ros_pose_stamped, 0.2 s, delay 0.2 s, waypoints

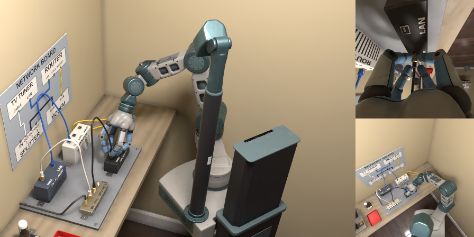R 320 300 98, -28 51 -81, -90 15 40, 27, tips 0 -23 157, 23 0 157, 0 23 158, -23 0 157. Base. Camera -909 912 1312, 64 -47 -61, -55 -83 7
pose: {position: {x: 0.3196, y: 0.3001, z: 0.0976}, orientation: {x: -0.580, y: 0.756, z: 0.301, w: 0.046}}
gripper: {position: 0.0270}
thumb: {thumb_x: 0.0000, thumb_y: -0.0230, thumb_z: 0.1573}
index: {index_x: 0.0228, index_y: 0.0000, index_z: 0.1570}
middle: {middle_x: 0.0000, middle_y: 0.0230, middle_z: 0.1575}
ring: {ring_x: -0.0233, ring_y: 0.0000, ring_z: 0.1570}
base: {forward: 0.0000, left: 0.0000, turn_left: 0.000}

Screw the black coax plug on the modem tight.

pose: {position: {x: 0.3223, y: 0.3018, z: 0.0914}, orientation: {x: -0.838, y: 0.453, z: 0.292, w: -0.088}}
gripper: {position: 0.0282}
thumb: {thumb_x: 0.0000, thumb_y: -0.0228, thumb_z: 0.1579}
index: {index_x: 0.0225, index_y: 0.0000, index_z: 0.1569}
middle: {middle_x: 0.0000, middle_y: 0.0231, middle_z: 0.1575}
ring: {ring_x: -0.0235, ring_y: 0.0000, ring_z: 0.1564}
